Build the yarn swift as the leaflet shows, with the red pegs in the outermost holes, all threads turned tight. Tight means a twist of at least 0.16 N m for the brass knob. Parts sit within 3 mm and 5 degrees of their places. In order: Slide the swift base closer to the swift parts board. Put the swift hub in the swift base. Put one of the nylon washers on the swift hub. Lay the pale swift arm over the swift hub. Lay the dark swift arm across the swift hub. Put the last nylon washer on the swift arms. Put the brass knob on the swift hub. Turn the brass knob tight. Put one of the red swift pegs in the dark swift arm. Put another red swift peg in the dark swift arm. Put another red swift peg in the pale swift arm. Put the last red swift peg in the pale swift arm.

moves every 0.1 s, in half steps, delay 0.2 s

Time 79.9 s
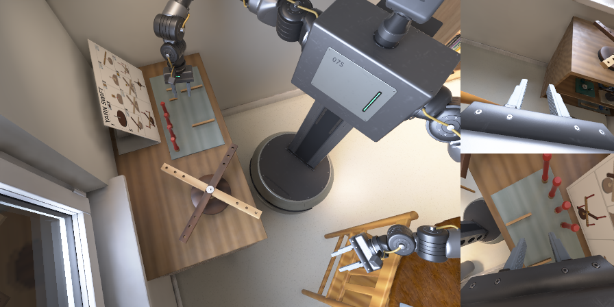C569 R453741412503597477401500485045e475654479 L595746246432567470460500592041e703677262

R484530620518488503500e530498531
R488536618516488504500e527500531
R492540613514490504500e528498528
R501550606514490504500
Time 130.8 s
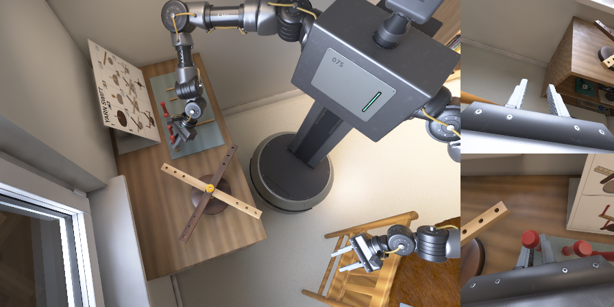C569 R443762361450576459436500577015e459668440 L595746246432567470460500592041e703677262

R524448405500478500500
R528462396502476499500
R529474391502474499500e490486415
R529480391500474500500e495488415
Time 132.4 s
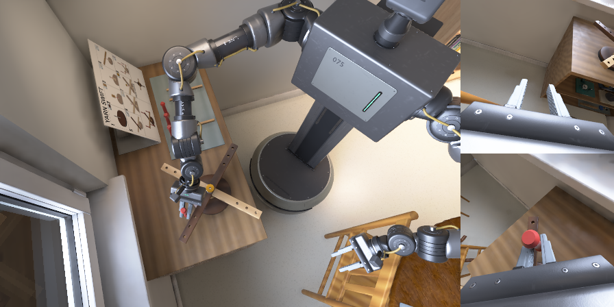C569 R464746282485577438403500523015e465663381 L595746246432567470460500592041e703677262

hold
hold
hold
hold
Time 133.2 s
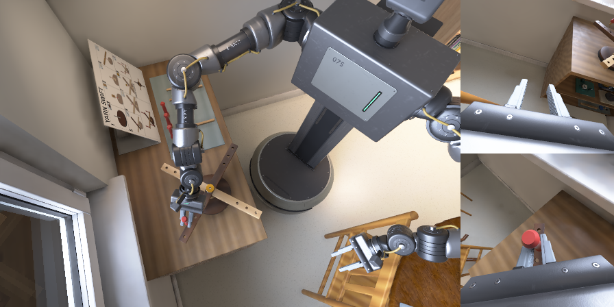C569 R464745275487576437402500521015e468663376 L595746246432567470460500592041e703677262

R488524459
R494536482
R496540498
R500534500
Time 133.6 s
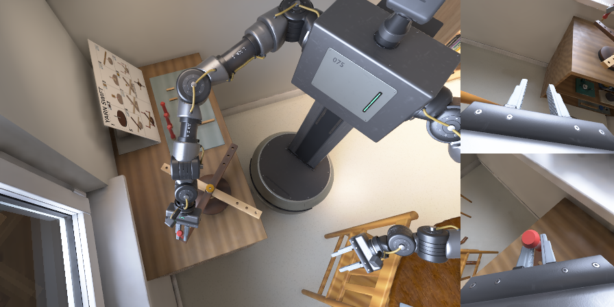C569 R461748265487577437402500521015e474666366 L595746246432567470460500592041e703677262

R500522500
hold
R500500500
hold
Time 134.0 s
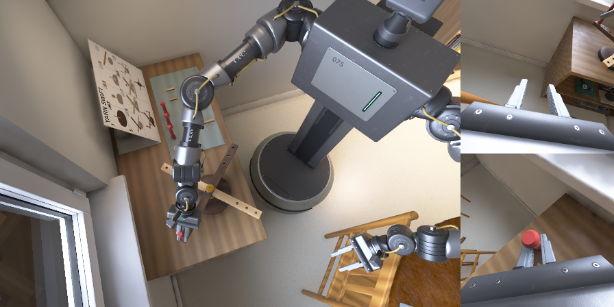C569 R461754265487577437402500521015e477671364 L595746246432567470460500592041e703677262

hold
hold
R500502500
R500506500
R501510502
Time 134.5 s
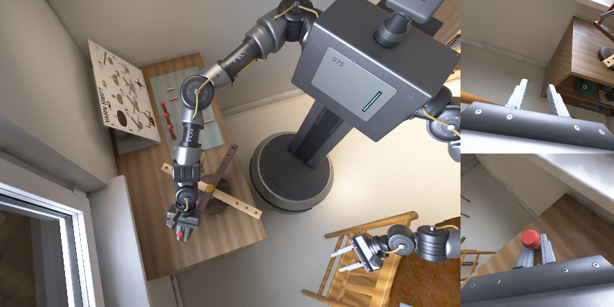C569 R461754265487577437402500521015e477671364 L595746246432567470460500592041e703677262

R501508502500500500522
R500506500
hold
hold
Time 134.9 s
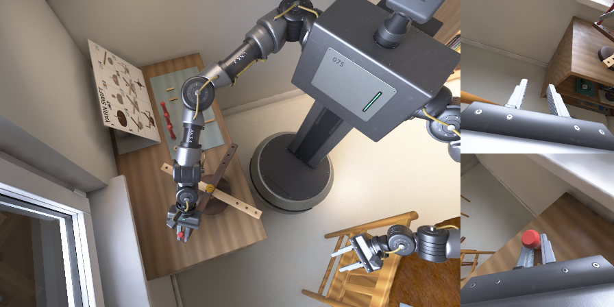C569 R461755265487577437402500521015e477672364 L595746246432567470460500592041e703677262

hold
hold
hold
hold
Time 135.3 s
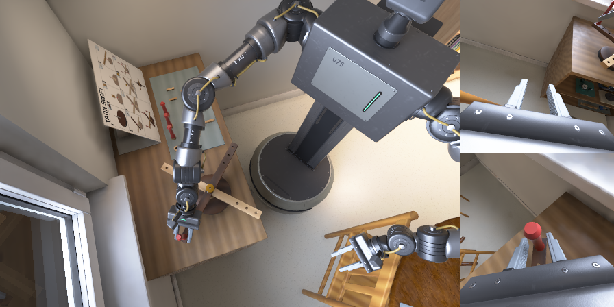C569 R461756265487577437402500521037e477673364 L595746246432567470460500592041e703677262

hold
hold
R499498503
hold
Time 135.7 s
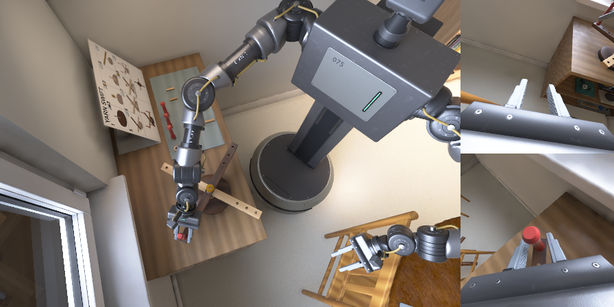C569 R461756265487577437402500521037e477673364 L595746246432567470460500592041e703677262

hold
hold
R503480510
R506460522
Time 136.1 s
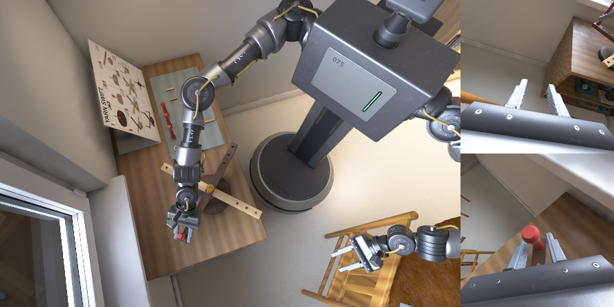C569 R461755266487577437402500521037e477672364 L595746246432567470460500592041e703677262

R504444535498504501500
R504442546498506501500
R502444568497508499500
R500448588497512499500e450452582
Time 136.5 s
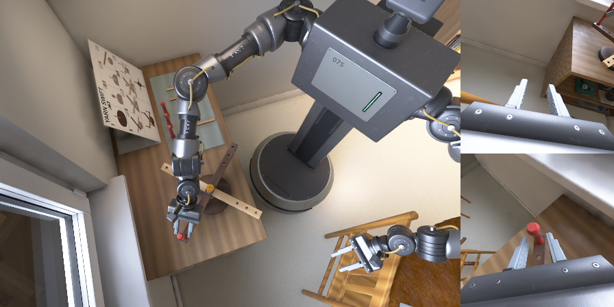C569 R462747270485576437403500522037e472667369 L595746246432567470460500592041e703677262

R498458603497514499500
R497468610498516501500
R495478611498518501500
R494484612496518500500
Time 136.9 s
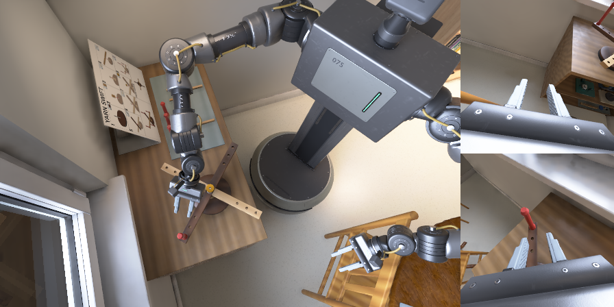C569 R462738288480575437405500531037e463658385 L595746246432567470460500592041e703677262

R492490613496520500500
R491496616497520502500
R488500615497520502500
R488502615497520502500e495502598
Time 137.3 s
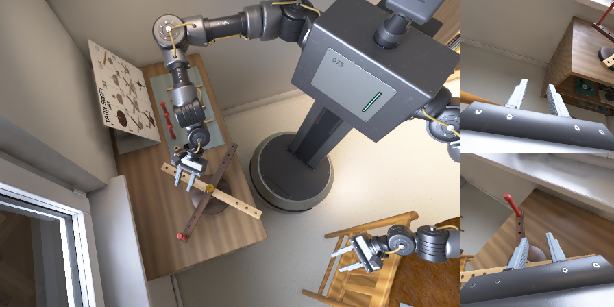C569 R461734311471573438410500543037e457656405 L595746246432567470460500592041e703677262

R487506614497522502500e500504595
R487510614497522502500e508510597
R485514613497520502500
R484516611497520502500
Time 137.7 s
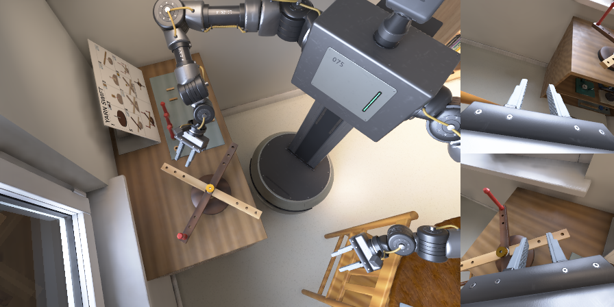C569 R458735335460570441417500556037e456657425 L595746246432567470460500592041e703677262

R481518611497520502500
R481524611498518504500
R477532608498518504500
R475540605498518504500
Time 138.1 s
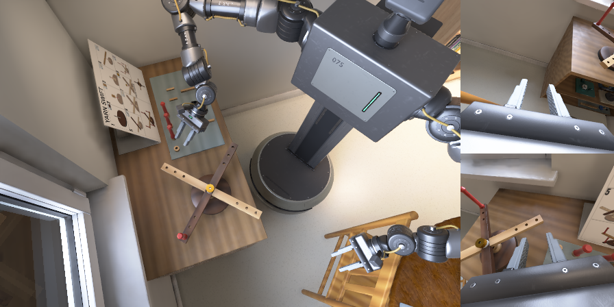C569 R455738357451569446426500567037e459661447 L595746246432567470460500592041e703677262

R467550595497516502500
R463558579498514504500
R463560547498510504500e503516501
R471552517498508501500
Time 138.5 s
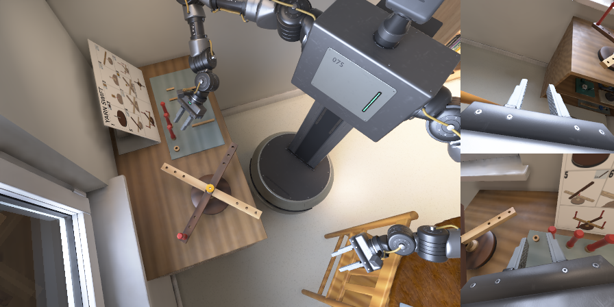C569 R450747378444567451434500575037e467664465 L595746246432567470460500592041e703677262

R480530498498504501500
hold
R500500500
hold
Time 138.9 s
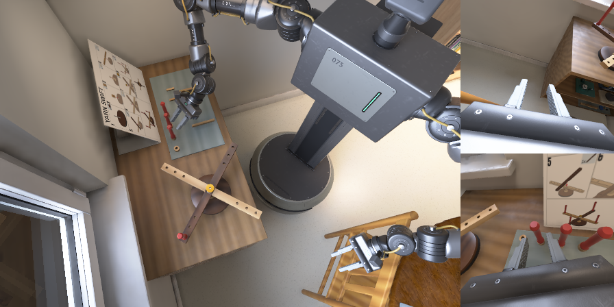C569 R444756381441566453437500578037e467668464 L595746246432567470460500592041e703677262

hold
R488522491
R478542483
R473552477
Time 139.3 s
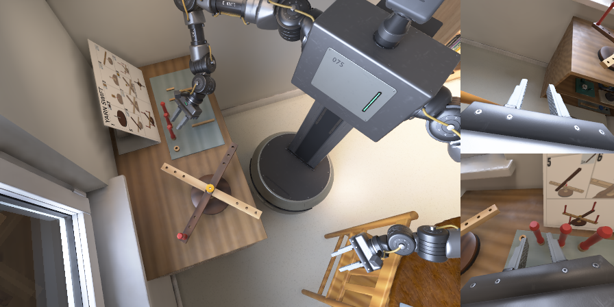C569 R444756382441566453438500578037e467668464 L595746246432567470460500592041e703677262

R474550478
R478542483
R485532486
R491516492
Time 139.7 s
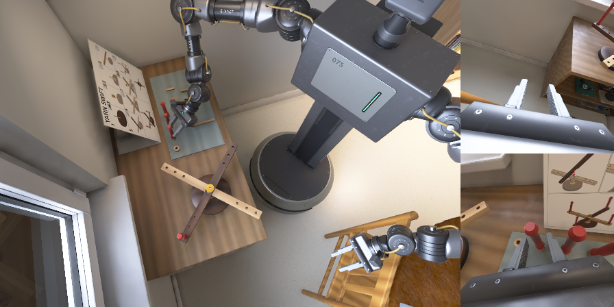C569 R439766377441566453437500578037e465673456 L595746246432567470460500592041e703677262

R496506498
hold
R500500500500500500463
hold
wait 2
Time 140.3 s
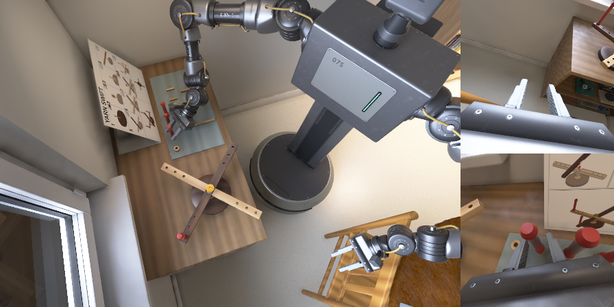C569 R437769376441566453437500578037e464676453 L595746246432567470460500592041e703677262

hold
hold
hold
hold
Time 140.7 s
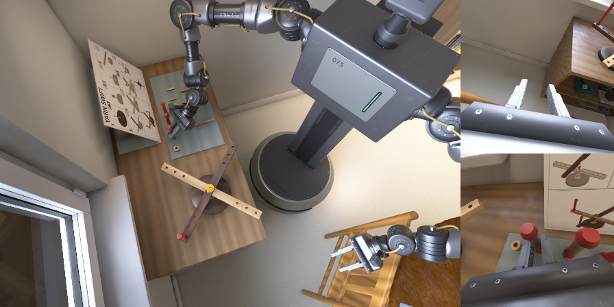C569 R437769376441566453437500578014e464676452 L595746246432567470460500592041e703677262

R501476502
R505454501500498500500
R525442504500486500500
R550446506500472500500
R564454507500462500500
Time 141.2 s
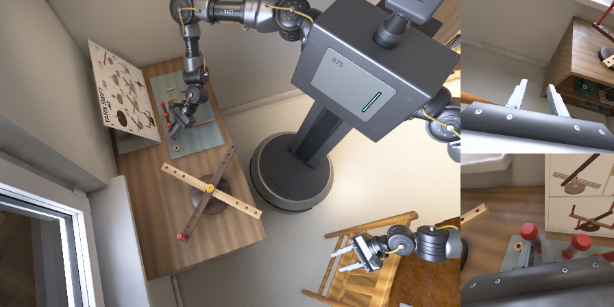C569 R438764376442566452437500577014e464673455 L595746246432567470460500592041e703677262

R568462502500460500500
R567472500500458500500
R566476499500458500500
R562480496499458498500
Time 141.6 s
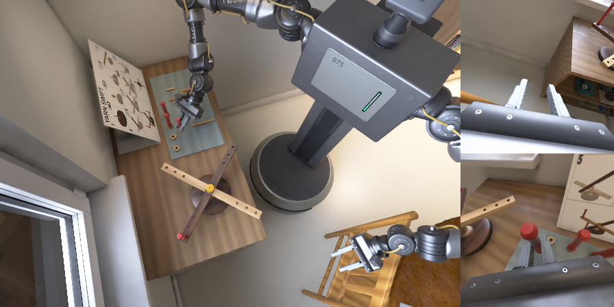C569 R451755377455566439419499559014e468667466 L595746246432567470460500592041e703677262

R564484495499458498500
R562488496500460500500
R561488494500460500500
R560488495500458500500
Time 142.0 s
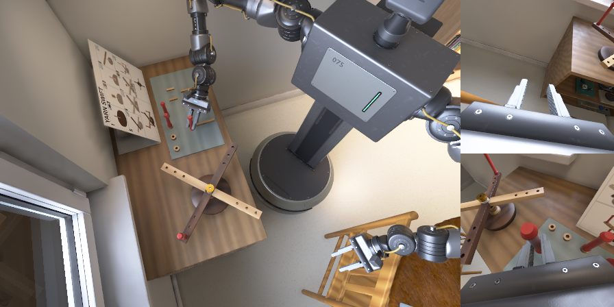C569 R464751376475566429406500533014e471663472 L595746246432567470460500592041e703677262

R561490494499458498500
R561492494499458498500
R563492493500458500500
R563492493500458500500
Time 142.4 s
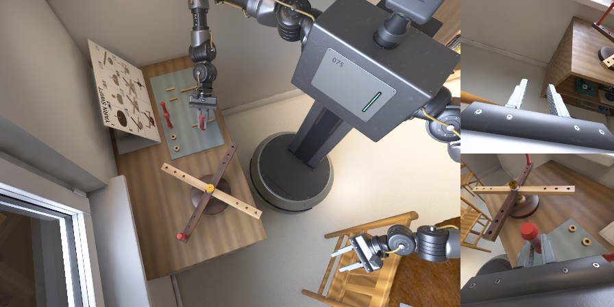C569 R476749375496566425400500505014e473662475 L595746246432567470460500592041e703677262

R564492491500460500500
R567492489500460500500
R569494488502460499500
R572492484502458499500
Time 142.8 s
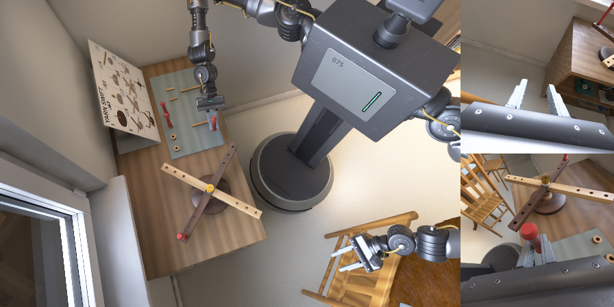C569 R489747373517565426403499476014e472661474 L595746246432567470460500592041e703677262

R571488479500460500500
R566484473499464498500
R551482473500472500500
R528486481500482500500e483496466
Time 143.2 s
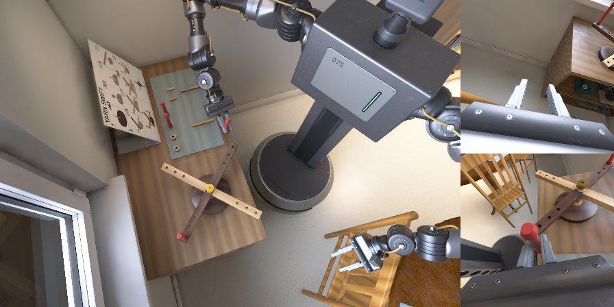C569 R503745370537566434413499450014e468663468 L595746246432567470460500592041e703677262

R509494492
hold
R500500500
hold
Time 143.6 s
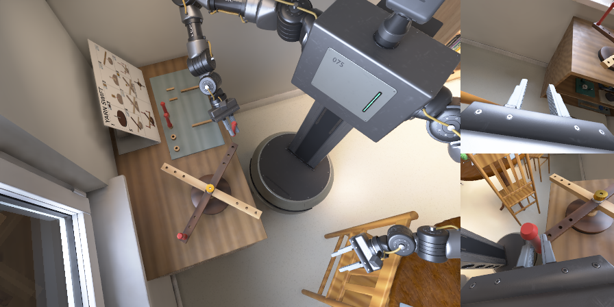C569 R508743366544566439419500441014e465663461 L595746246432567470460500592041e703677262

R500496488
R500490468
R500492452
R498500445
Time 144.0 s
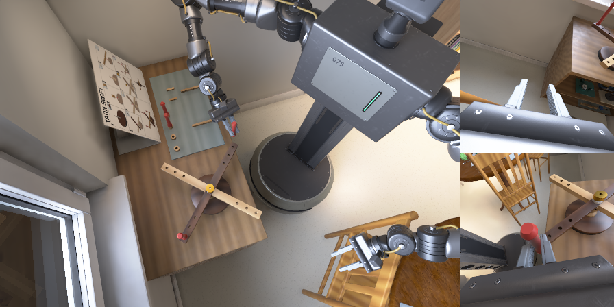C569 R508743365544565439419500442014e465663460 L595746246432567470460500592041e703677262

R499514454
R498528473
R499536491
R500538500
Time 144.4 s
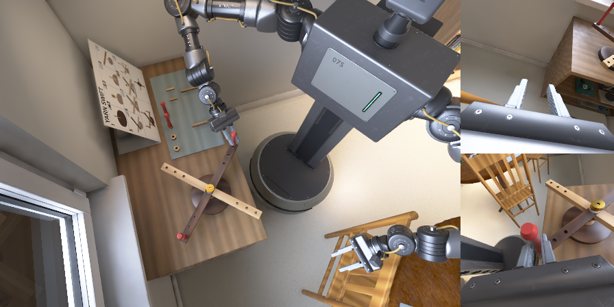C569 R508744355544566439419500441014e461665451 L595746246432567470460500592041e703677262

R500534500
R500534500
R500526500
hold
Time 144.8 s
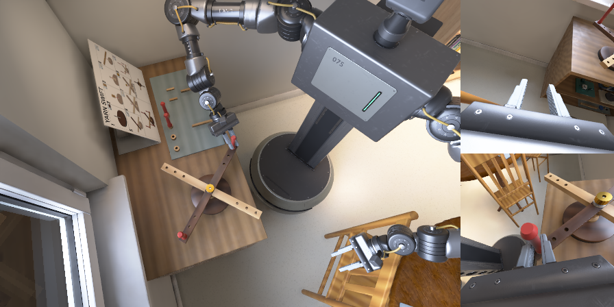C569 R508751355544565439419500441014e461669447 L595746246432567470460500592041e703677262

hold
hold
R498500501500500500522
hold
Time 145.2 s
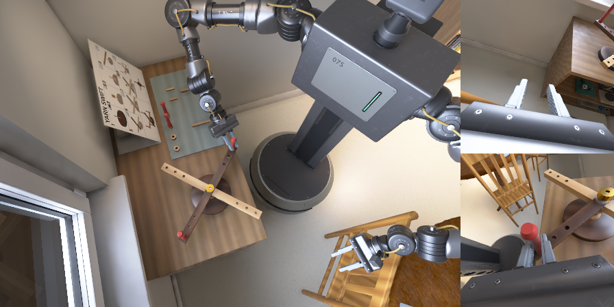C569 R508754355544565438419500442014e461671446 L595746246432567470460500592041e703677262

R500500500
hold
hold
hold
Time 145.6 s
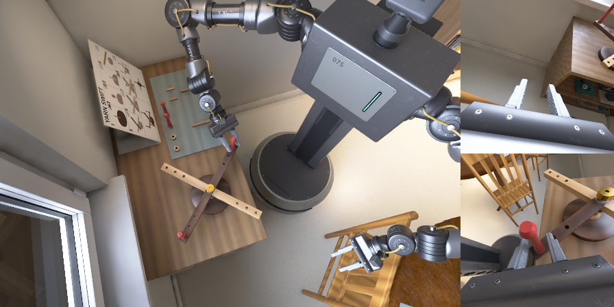C569 R508754355544565439419500442036e461671446 L595746246432567470460500592041e703677262

hold
R493482511
R484464521
R474450531500508500500
R467450535500518500500
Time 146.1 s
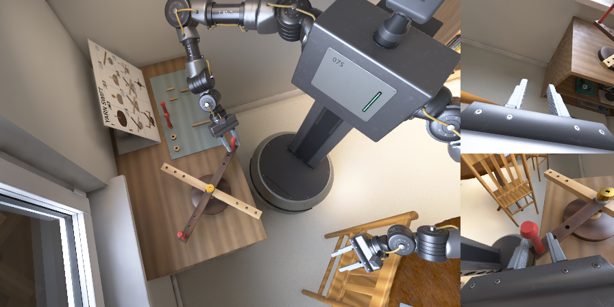C569 R508753355544565439419500441036e461671447 L595746246432567470460500592041e703677262

R455456542500528500500
R447466545502534499500
R442476543502538499500
R441484541500538500500
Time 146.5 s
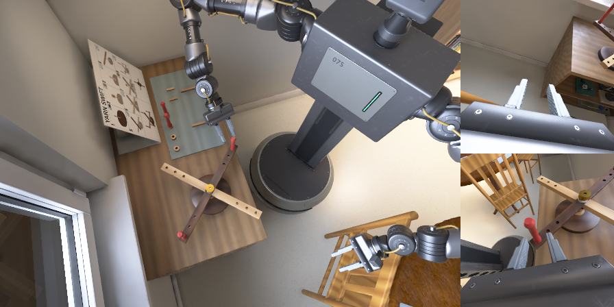C569 R501743363537566434413500451036e465664461 L595746246432567470460500592041e703677262

R441492539500538500500
R443494538500538500500
R445496537500538500500
R445500537501540502500
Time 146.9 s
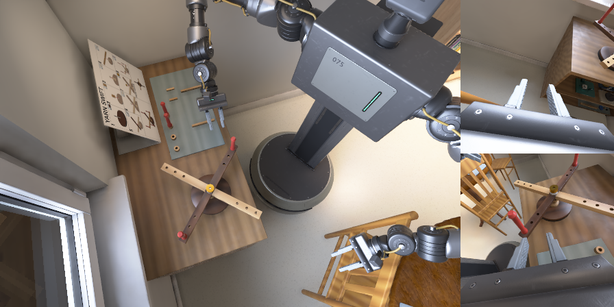C569 R489739371518566427403500476036e472659475 L595746246432567470460500592041e703677262

R446504534501540502500
R446506534500540500500
R446506534500538500500
R444508535502538499500
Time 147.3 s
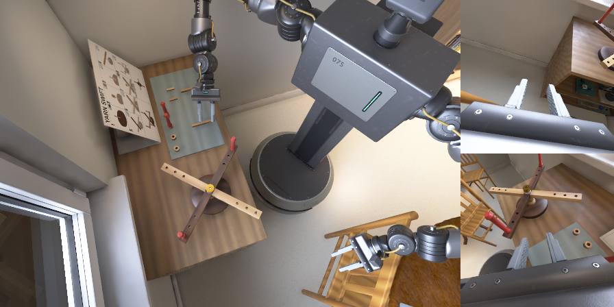C569 R478739378498566425400500503036e478656482 L595746246432567470460500592041e703677262

R445510532502538499500
R445512532500538500500e508502507
R445516532501538502500e505506501
R442518531501540502500
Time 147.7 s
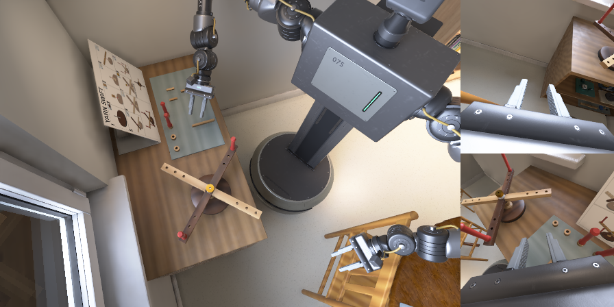C569 R467741385478567429404500530036e480655485 L595746246432567470460500592041e703677262

R441520530500540500500
R439528531502538499500
R434536527502538499500
R436542521500538500500
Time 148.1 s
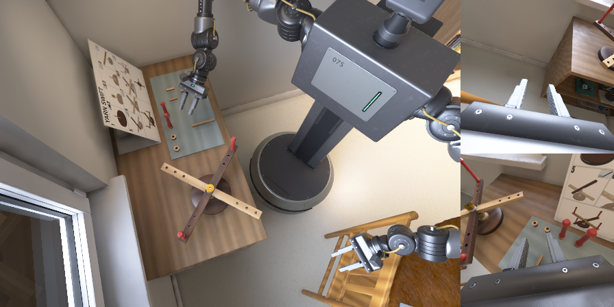C569 R455744392460567438416500554036e480656485 L595746246432567470460500592041e703677262

R444544512500534500500
R459542501501526502500
R477526497501514502500
R492510498
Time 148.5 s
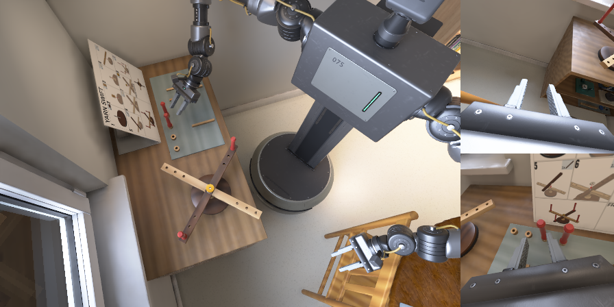C569 R443752396446567450433501574036e475660478 L595746246432567470460500592041e703677262

hold
hold
hold
R490520490
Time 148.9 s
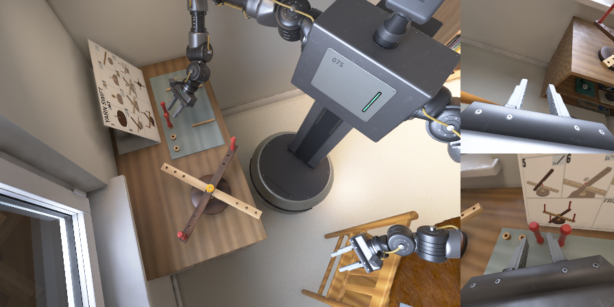C569 R439756396442567454437500578036e472663474 L595746246432567470460500592041e703677262

R480540482
R474552476
R474552478
R478544483502502499500
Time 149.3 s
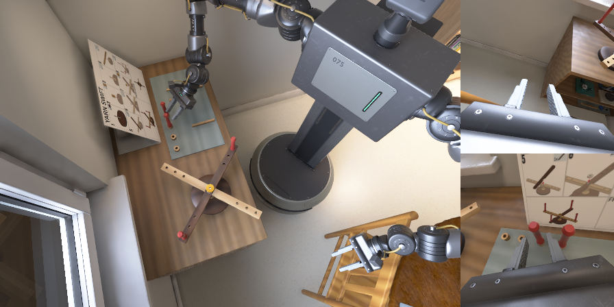C569 R438759394442567454437500578036e470665471 L595746246432567470460500592041e703677262

R483532487
R491516492
hold
R500500500
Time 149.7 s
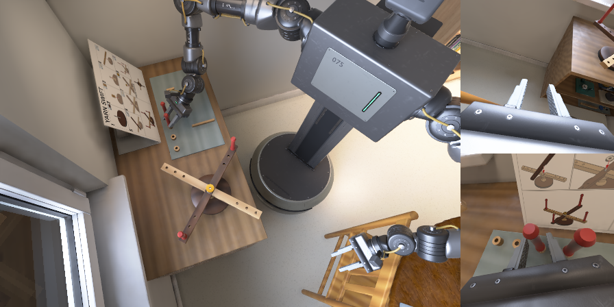C569 R433768390442568454438500578036e467671463 L595746246432567470460500592041e703677262

R501500502500500500463
hold
hold
hold
hold
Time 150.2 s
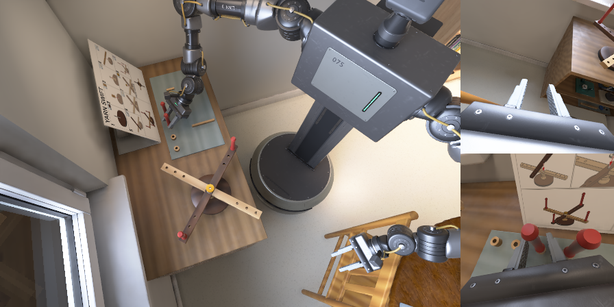C569 R432769390442568454438500578036e467671462 L595746246432567470460500592041e703677262

hold
hold
hold
R500478500
R501456497
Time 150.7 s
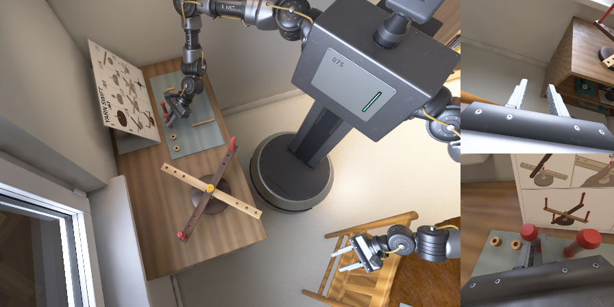C569 R432769390442568454438500578014e467671462 L595746246432567470460500592041e703677262

R498438485
R497434467
R496440438
R495452412
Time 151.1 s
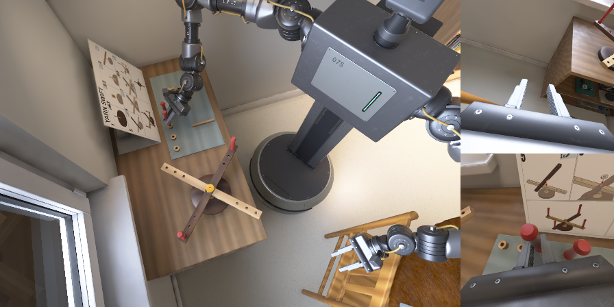C569 R432760388442568454438500578014e468667466 L595746246432567470460500592041e703677262

R495466396499502498500
R493474393
R493476393500502500500e467504408
R495476399e472500408
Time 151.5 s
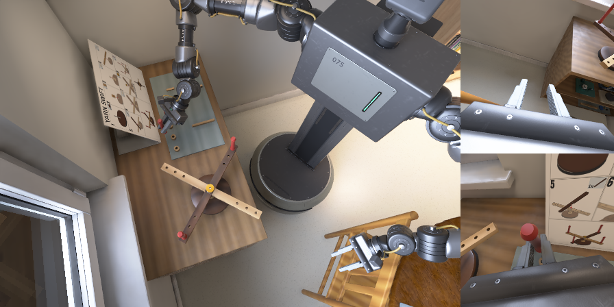C569 R431751371442568454438501579014e464666459 L595746246432567470460500592041e703677262

R495478415e478494418
R497482439
R499488466
hold
